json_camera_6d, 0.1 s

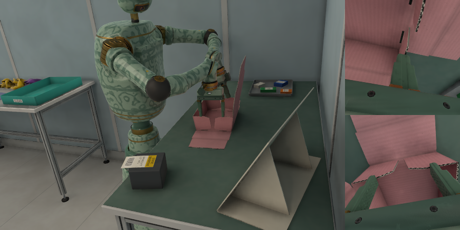R 178 -6 1296, 12 92 37, -94 -2 34, 90. L 290 -102 1497, 40 88 25, 32 -40 86, 0. Base. Camera 595, -12 -92 -38
{"right": {"position": [0.178, -0.006, 1.296], "rotation": [-0.316, 0.392, -0.864, -0.941, -0.016, 0.337], "gripper": 0.090}, "left": {"position": [0.290, -0.102, 1.497], "rotation": [-0.857, 0.264, 0.443, 0.323, -0.396, 0.860], "gripper": 0.000}, "base": [0.000, 0.000, 0.000]}

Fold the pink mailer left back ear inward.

{"right": {"position": [0.180, 0.005, 1.300], "rotation": [-0.317, 0.384, -0.867, -0.942, -0.019, 0.335], "gripper": 0.075}, "left": {"position": [0.293, -0.097, 1.499], "rotation": [-0.859, 0.258, 0.442, 0.322, -0.399, 0.859], "gripper": 0.000}, "base": [0.000, 0.000, 0.000]}
